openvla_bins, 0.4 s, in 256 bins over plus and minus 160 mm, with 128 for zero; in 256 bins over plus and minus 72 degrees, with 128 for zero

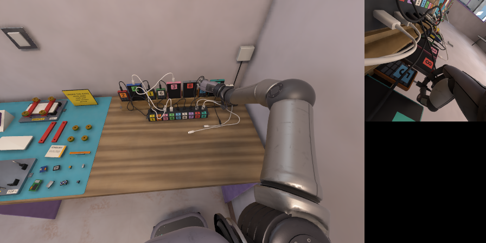R 107 -206 763, -7 -61 79, -99 -5 -12, 0, tips 13 30 90, 16 45 92, 5 38 52, -9 36 46. Base. Head -15 53. Camera 1484, 0 -60 -80

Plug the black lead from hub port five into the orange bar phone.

128 131 131 127 127 129 0 129 135 122 130 122 121 128 127 128 128 128 129 128 128 128 128 128
